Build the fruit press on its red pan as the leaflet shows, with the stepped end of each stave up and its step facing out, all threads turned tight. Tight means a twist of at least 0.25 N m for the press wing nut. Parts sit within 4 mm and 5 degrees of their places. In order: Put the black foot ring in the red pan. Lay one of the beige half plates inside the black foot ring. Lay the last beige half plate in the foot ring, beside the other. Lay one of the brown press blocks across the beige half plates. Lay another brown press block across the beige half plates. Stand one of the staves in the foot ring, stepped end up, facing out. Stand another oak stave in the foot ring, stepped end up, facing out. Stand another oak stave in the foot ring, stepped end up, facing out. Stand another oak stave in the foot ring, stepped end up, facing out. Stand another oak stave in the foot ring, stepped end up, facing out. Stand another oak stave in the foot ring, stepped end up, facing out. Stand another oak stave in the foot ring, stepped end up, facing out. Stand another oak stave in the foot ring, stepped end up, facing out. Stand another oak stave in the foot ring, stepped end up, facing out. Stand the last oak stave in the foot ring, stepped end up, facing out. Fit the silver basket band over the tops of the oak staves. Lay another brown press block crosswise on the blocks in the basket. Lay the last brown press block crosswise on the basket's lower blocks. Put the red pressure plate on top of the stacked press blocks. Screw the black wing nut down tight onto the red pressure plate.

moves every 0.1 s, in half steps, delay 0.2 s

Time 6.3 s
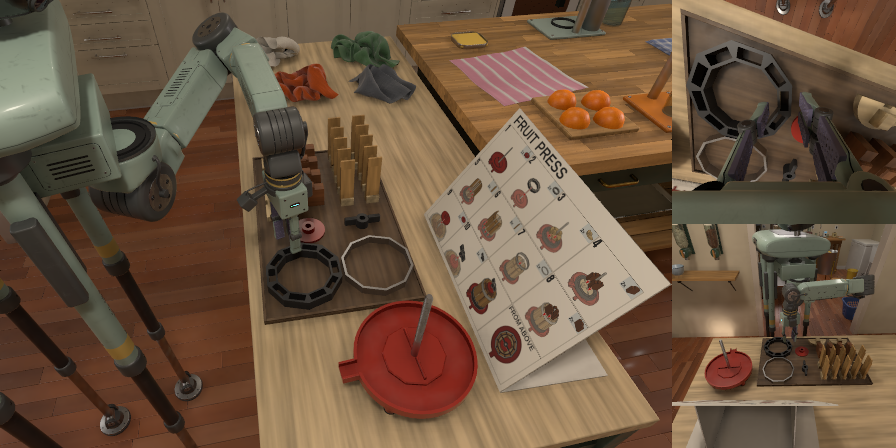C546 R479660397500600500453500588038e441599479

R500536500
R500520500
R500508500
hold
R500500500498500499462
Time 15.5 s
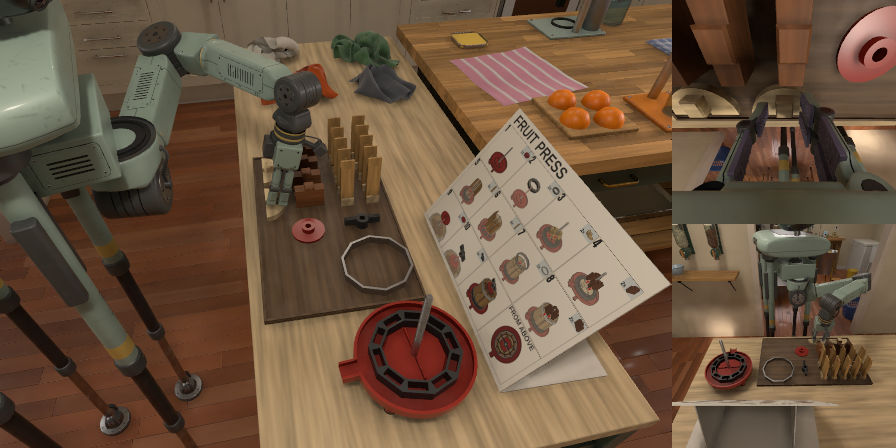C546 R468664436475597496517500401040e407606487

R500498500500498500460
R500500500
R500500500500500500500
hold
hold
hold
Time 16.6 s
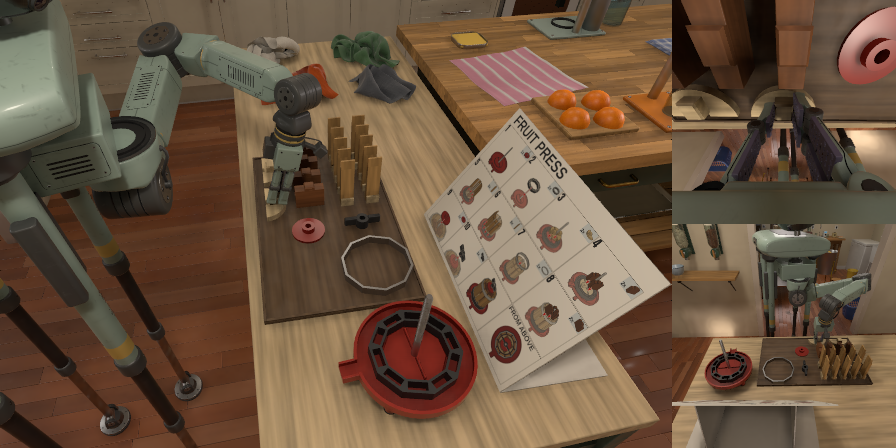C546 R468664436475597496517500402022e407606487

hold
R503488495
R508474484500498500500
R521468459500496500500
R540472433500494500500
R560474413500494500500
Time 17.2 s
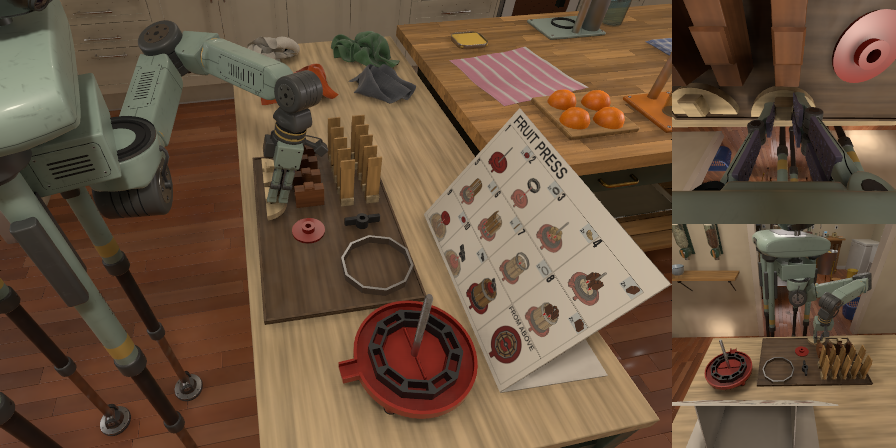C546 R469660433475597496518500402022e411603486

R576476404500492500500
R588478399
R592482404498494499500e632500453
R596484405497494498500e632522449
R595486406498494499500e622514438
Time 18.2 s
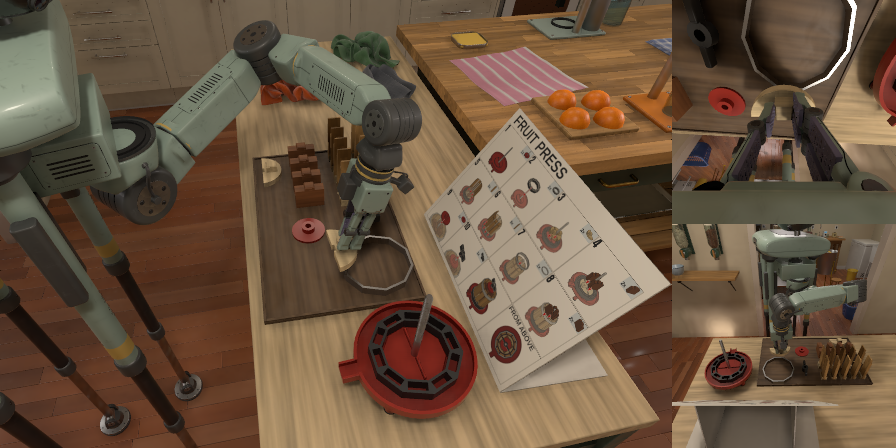C546 R515650383475597493528501404022e473596456

R594490404499496497500
R593494403499496497500
R588498399499498497500
R564502403499502497500
R540504411499506497500
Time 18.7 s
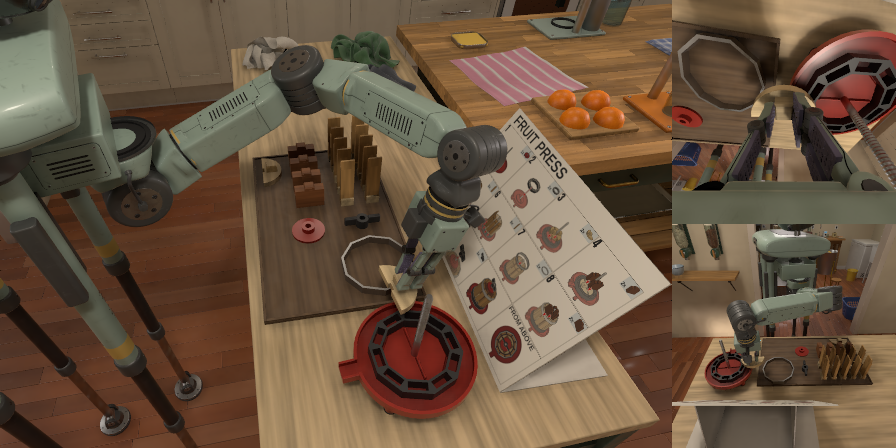C546 R537647359475597492532501405022e491598426

R516504427499510497500
R500506448501510498500
R496504473
R498502492500502500500
hold
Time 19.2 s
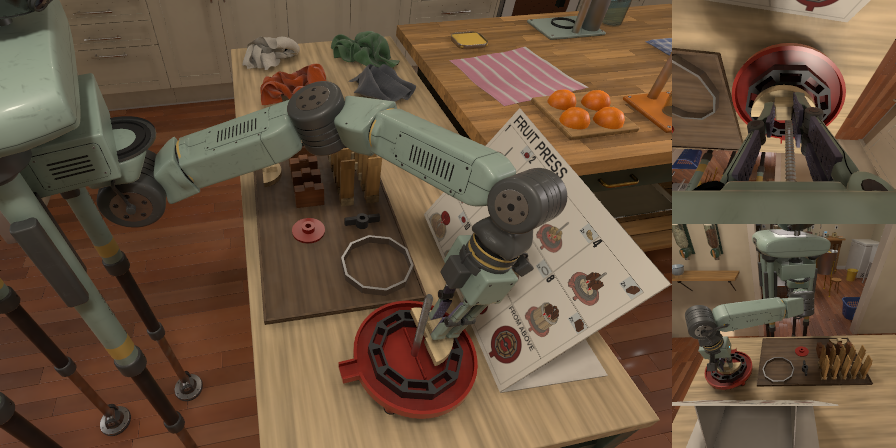C546 R543648340476597494525501403022e496600408

hold
R496506500
R491514499
R494518498
R498518499
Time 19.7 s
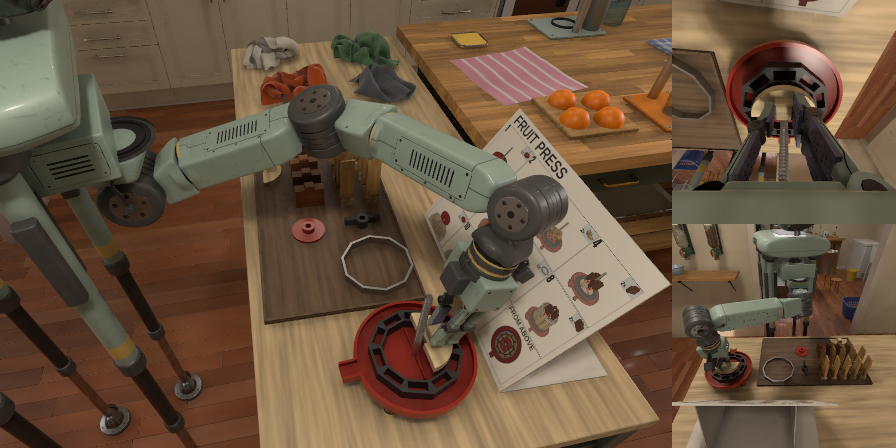C546 R542649340476597494525501403022e496601409

R500518500
R499518502
R499518502
R500516500
R500510500
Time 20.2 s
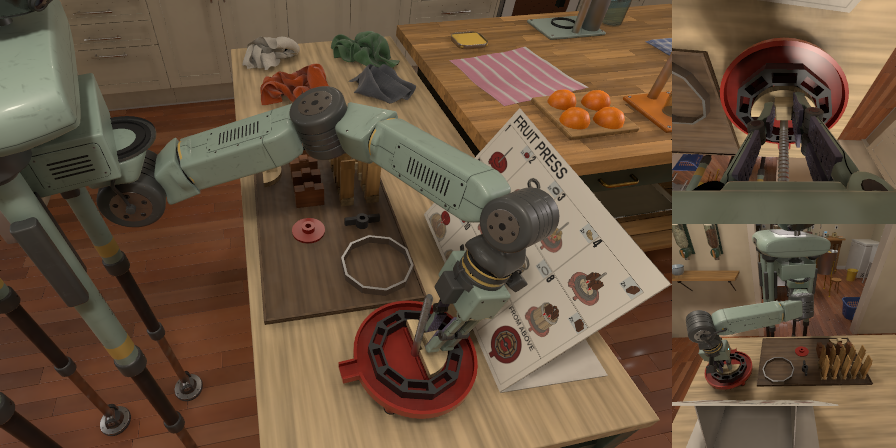C546 R542654340476597494525501403022e496603410

hold
R500502500
hold
R500502500500502500513
hold
hold
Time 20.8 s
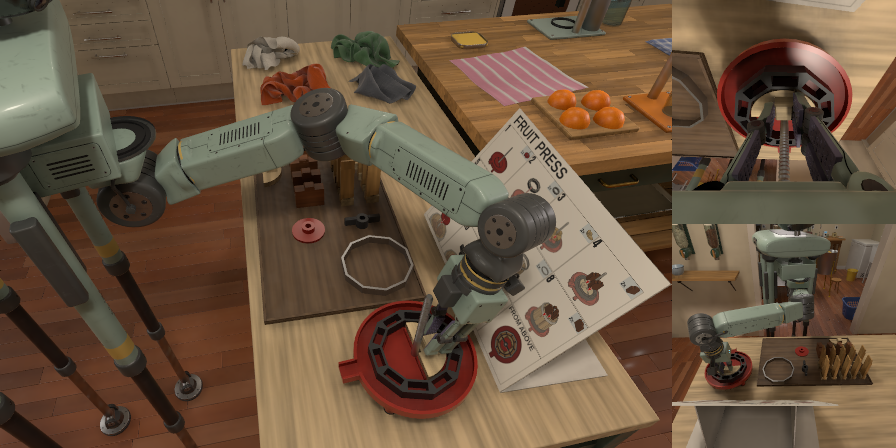C546 R541655339475597494524500403023e496603410

R502500501
R502498501
R502484501
R501470506500498500500
R503466525498494499500
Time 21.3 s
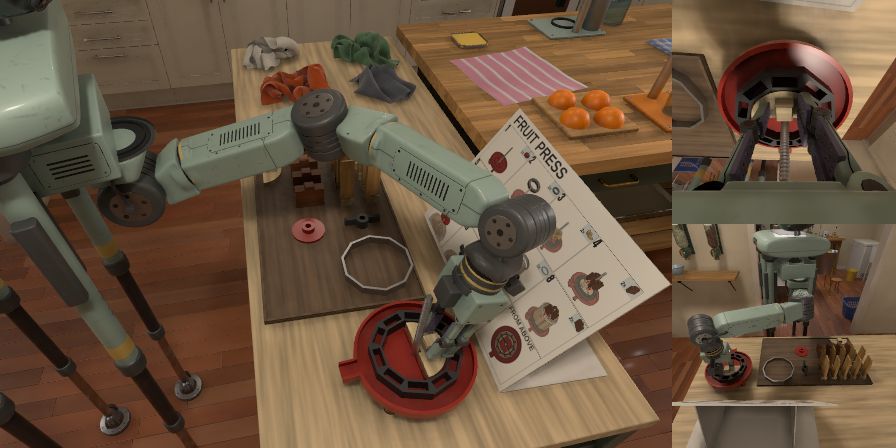C546 R542654340475597494524501403035e496603410

R502476553500492500500
R496486585500490500500
R481494604500492500500
R456500617
R433502614500502500500
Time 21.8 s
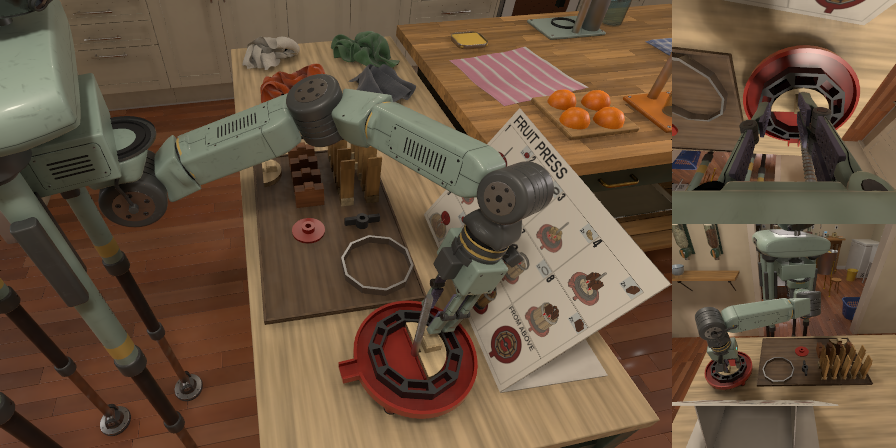C546 R541649353477597493530500405035e492599424

R420504608501506503500
R415502607501508503503
R420502608501506503500
R422502612501506503500
R424502613
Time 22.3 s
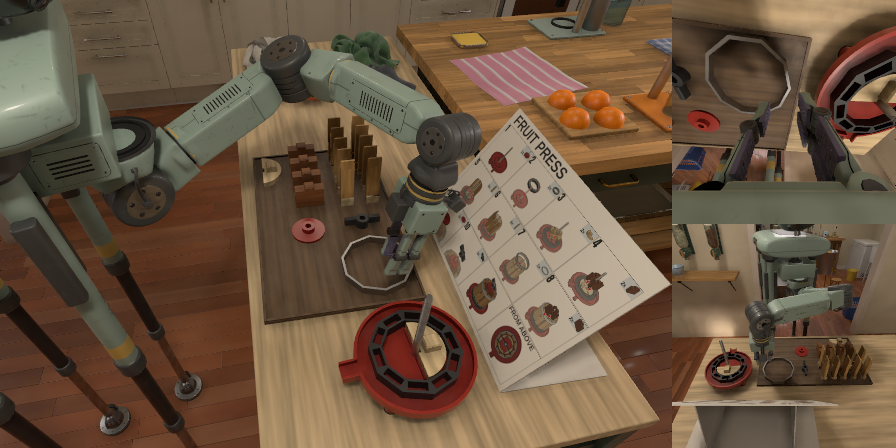C546 R521650385477597493527500404038e474596455

R426502612501504503500
R423500614501504503500e396514578
R421500613501504503500
R420500610501504503500
R422500612501506503500
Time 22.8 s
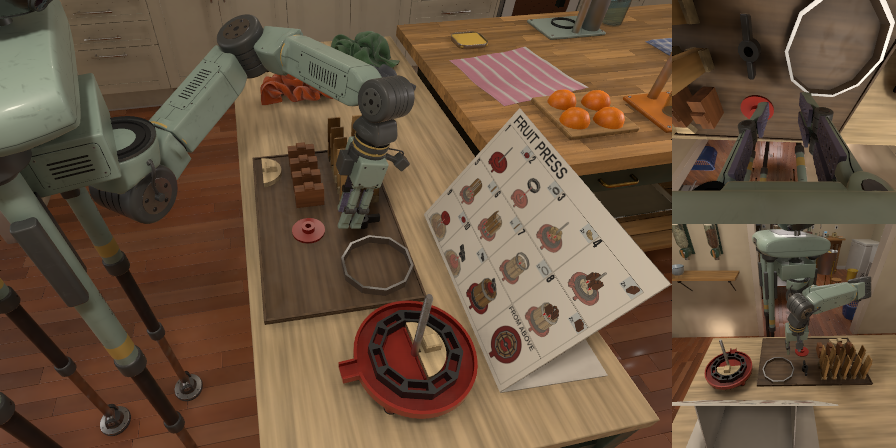C546 R503650411477597494524500403038e447598476

R422500612
R422502612501504503500e374506527
R422506612501504503500e371494513
R420510610502504501500e375498503
R423516603502504501500e382490491
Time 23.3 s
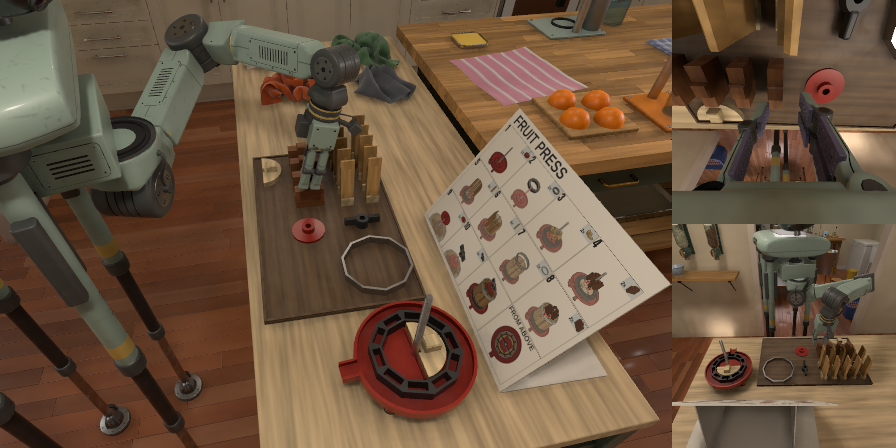C546 R480650443476597494521500402038e414600485

R428522594501504503500e396498488
R441522574501504503500e423510491
R460520548e450518497
R481512526
hold
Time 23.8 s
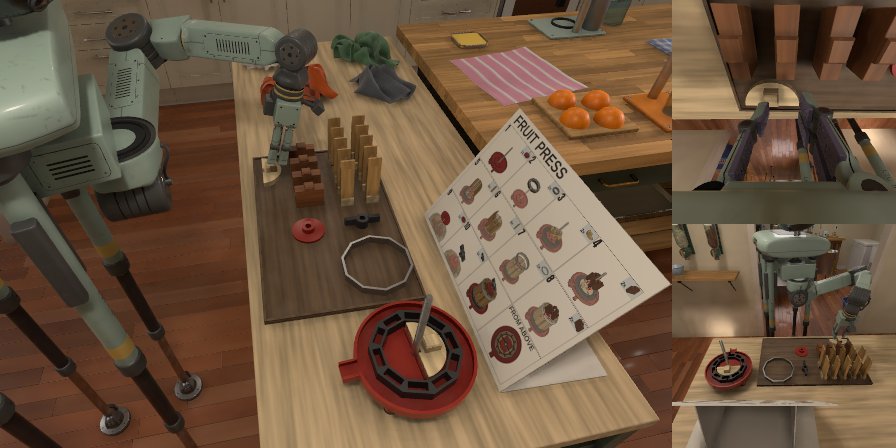C546 R464655463476597495518499402038e390602484

hold
R500500500
R500504500
R500518500
R500532500
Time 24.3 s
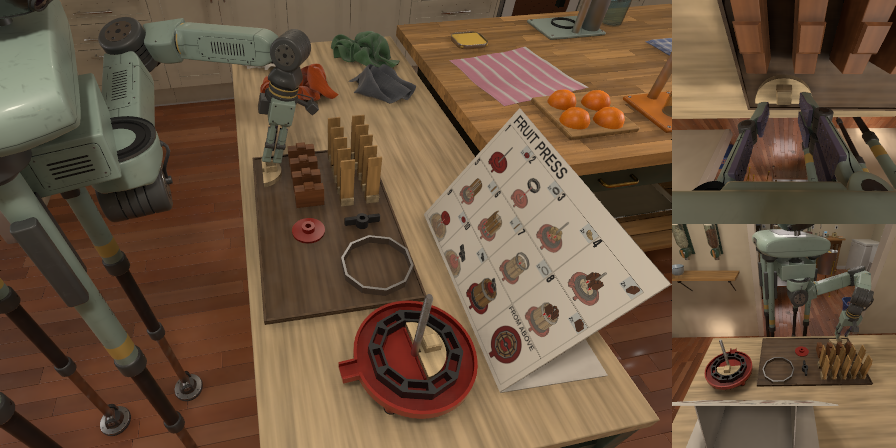C546 R463656465475597496518500402038e389602483

R500538500e498498499
R500534500e497480493
R500520500501502498500e498478492
Re498492496
hold
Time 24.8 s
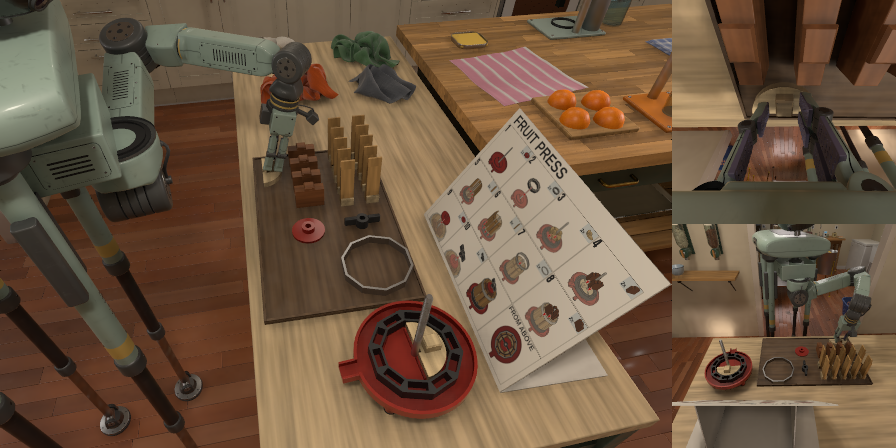C546 R463664465475597496518500402038e389601483

R500498500500500500462
hold
hold
hold
hold
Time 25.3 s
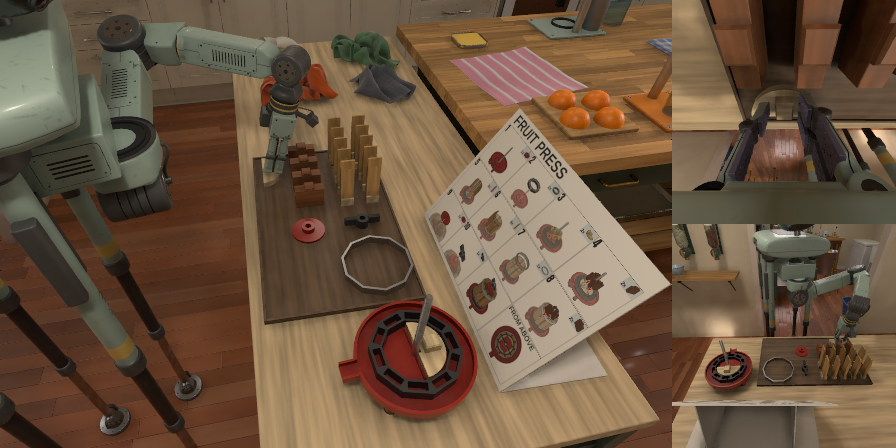C546 R463664465475597496517500401026e389601483

hold
hold
hold
hold
hold
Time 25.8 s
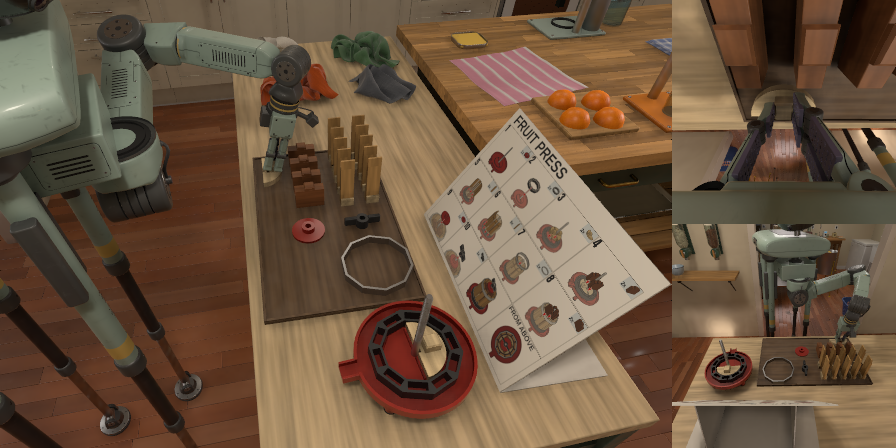C546 R463664465475597496517500401022e389601483

R501476498498502499500
R506452494498506499500
R515434481500520500500
R527430465502538501500
R545438444502558501500
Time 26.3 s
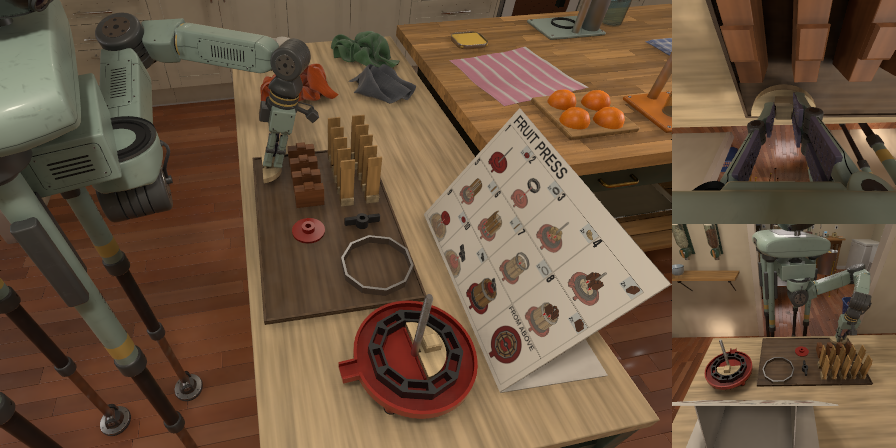C546 R464656464476597497510500401022e390597482

R560454424499574502500
R570476409499578502500
R573492400499578502500
R571500389500580500500
R561504385498578499500
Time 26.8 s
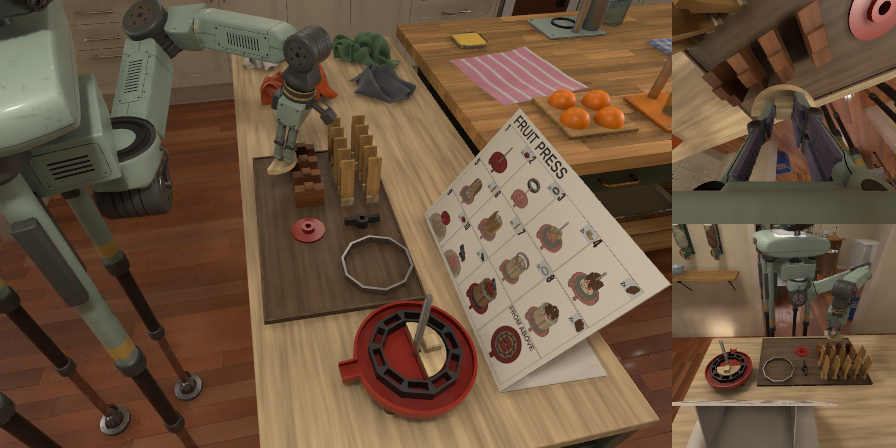C546 R478645446477597511456500410022e416592482

R551504379498578499500
R544504374498578499500
R540502374498576499500
R538500373498578499500
R540502374498576499500
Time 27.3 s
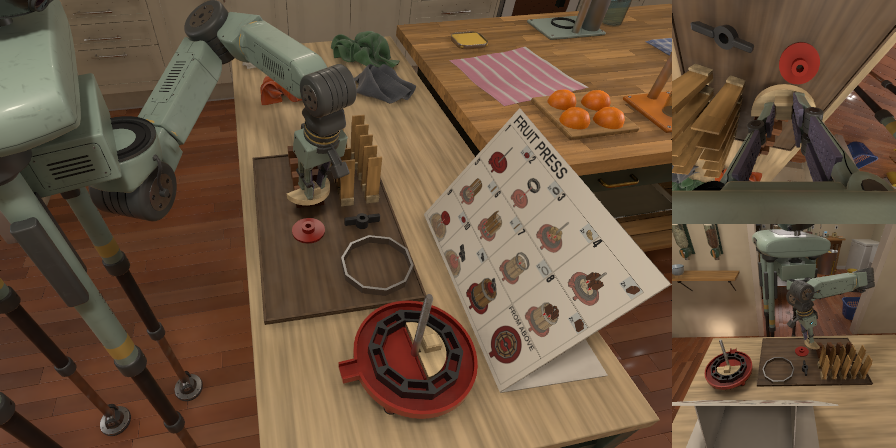C546 R493646412491597524405500467022e449591472

R543502373497576501500
R545504377497576501500
R546504375498578499500
R544502374498578499500
R543502373498578499500
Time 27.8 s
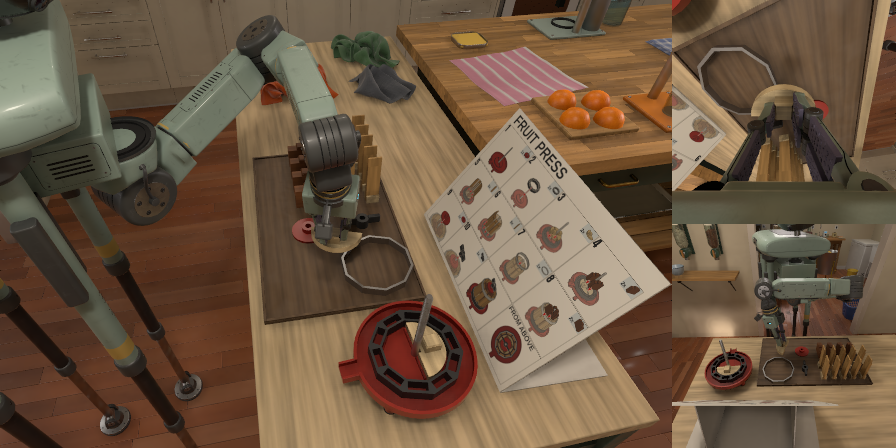C546 R503646382507597524404499530022e475593451

R542502375498578499500
R543502376498576499500
R549504386498572499500
R556506398498566499500
R552506429498546499500
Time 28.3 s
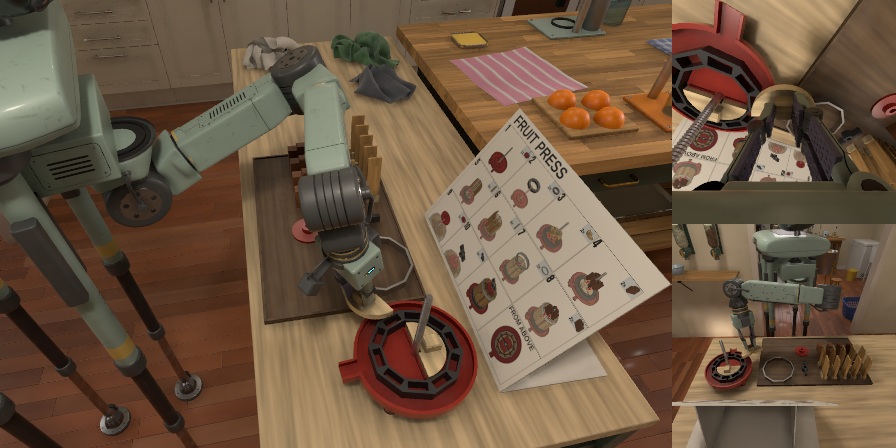C546 R515647346521597513452499588022e490597427

R547506456497530498500
R529504481497516498500
hold
R503500502
hold
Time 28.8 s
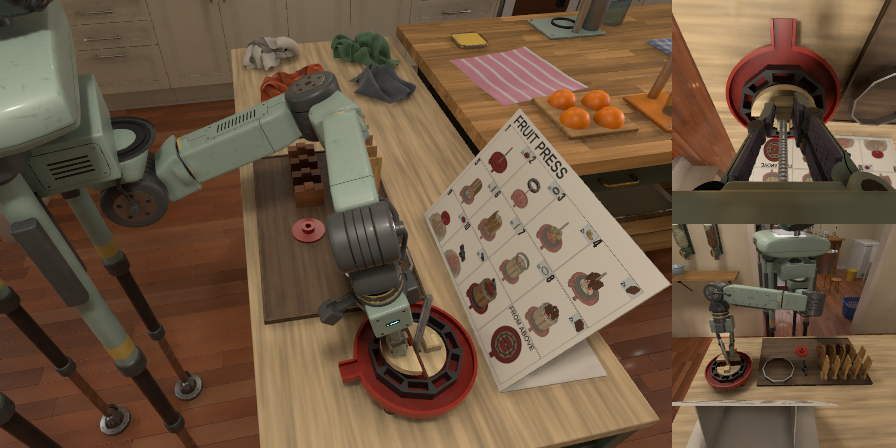C546 R524648335524597506476500597022e494600419

hold
hold
R501500503
hold
R502500501
hold
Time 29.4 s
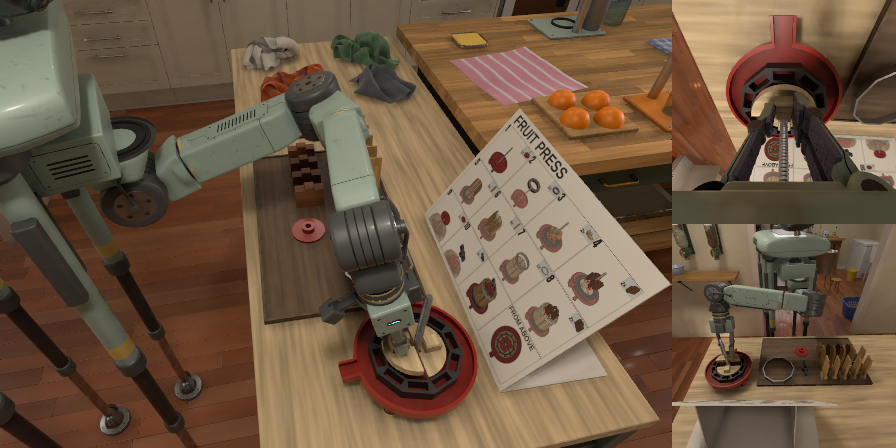C546 R524648335524597506476500597022e493600420

hold
hold
R504506500
R509514501
R507518500
R502518501
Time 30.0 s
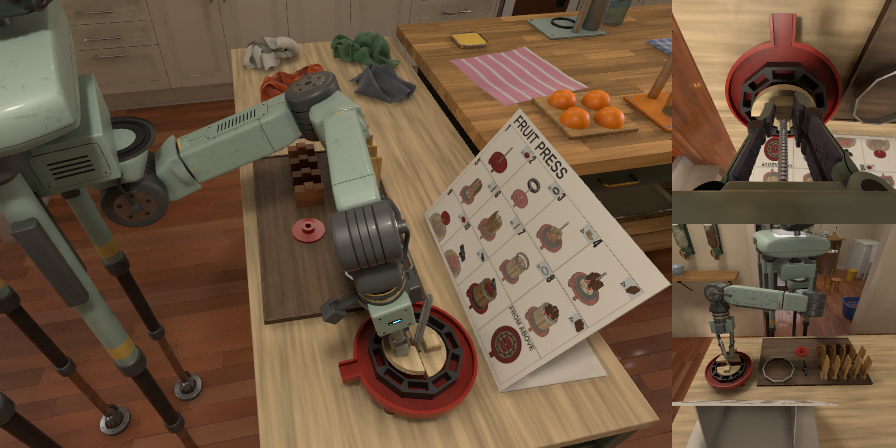C546 R526649335524597506476500597022e494601420

R500518500
R500518500
R500518500
R500516500
hold
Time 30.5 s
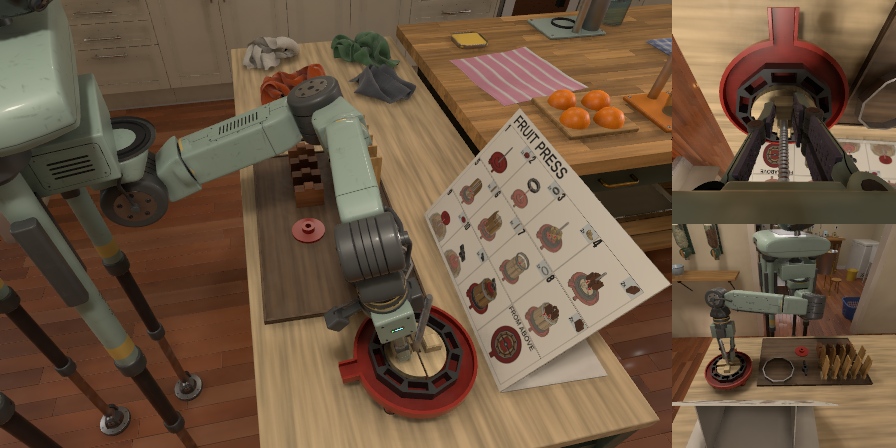C546 R526654335524597506476500597022e494603420

hold
R500504500500500500513
hold
hold
hold
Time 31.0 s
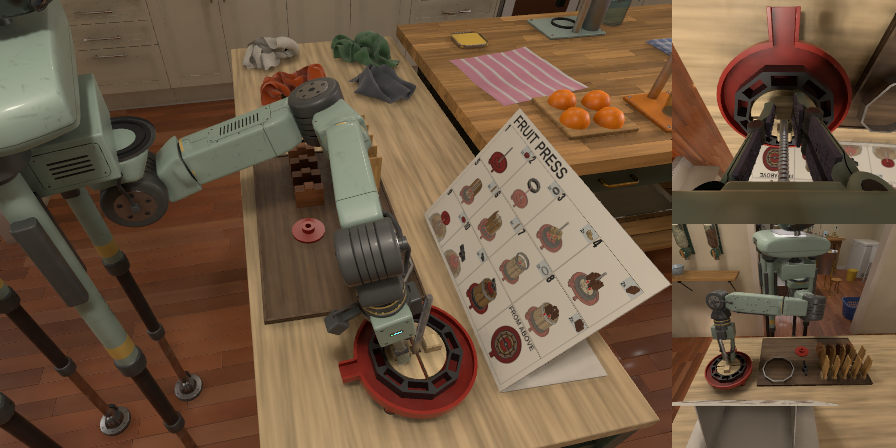C546 R526656335524597506476501597028e494604420

R499498502
R499484502
R497468505500498500500
R489466524500490500500
R481474549500480500500
